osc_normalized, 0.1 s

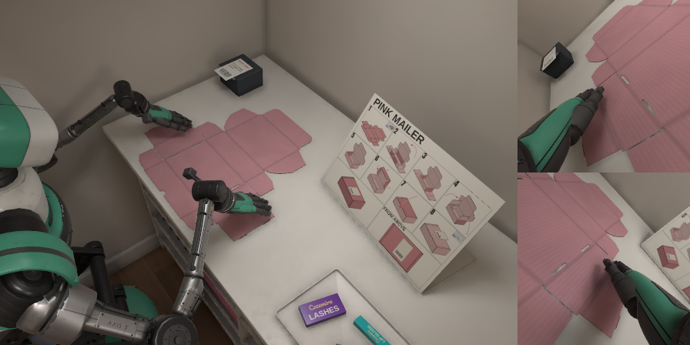R 522 -42 804, -15 -7 -99, 93 33 -16, 30, tips 56 104 75, 27 143 97, 5 155 100, -18 145 97, -39 121 88. L 434 369 803, -15 -3 -99, -96 -22 15, 30, tips 55 -104 74, 27 -144 97, 4 -155 100, -18 -145 97, -39 -121 88. Base. Camera 310 -736 1820, 25 61 -75, 91 -41 -2

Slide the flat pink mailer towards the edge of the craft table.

[-0.036, -0.007, 0.001, 0.000, 0.000, 0.000, 0.45, 0.000, 0.000, 0.000, 0.000, 0.000, 0.000, 0.000, 0.000, 0.000, 0.000, 0.000, 0.000, 0.000, 0.000, 0.000, -0.038, -0.010, -0.002, 0.000, 0.000, 0.000, 0.68, 0.000, 0.000, 0.000, 0.000, 0.000, 0.000, 0.000, 0.000, 0.000, 0.000, 0.000, 0.000, 0.000, 0.000, 0.000, 0.000, 0.000, 0.000]
